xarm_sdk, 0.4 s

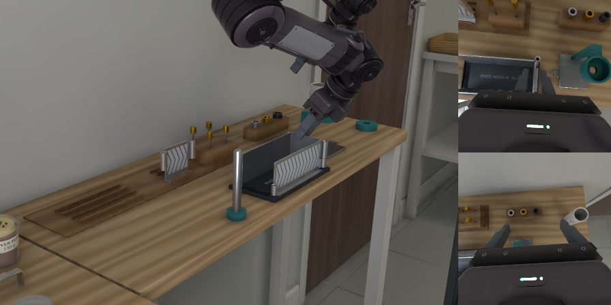R 445 -294 185, 57 1 -82, 1 -100 0, 106. L 334 -102 83, 57 0 -82, 0 -100 0, 24. Base. Camera -309 1037 503, 56 -75 -34, -80 -60 2
right.set_servo_cartesian([444.9, -294.4, 185.1, -179.9, -35.0, 0.5])
right.set_gripper_position(821)
left.set_servo_cartesian([334.4, -101.7, 82.9, 179.7, -35.0, 0.0])
left.set_gripper_position(188)
base.move(0.0, 0.0, 0.0)

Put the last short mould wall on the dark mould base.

right.set_servo_cartesian([457.2, -217.9, 172.8, -179.8, -34.9, 16.4])
right.set_gripper_position(289)
left.set_servo_cartesian([349.1, -49.6, 137.8, 180.5, -34.7, 0.0])
base.move(-0.1, 0.1, 0.0)
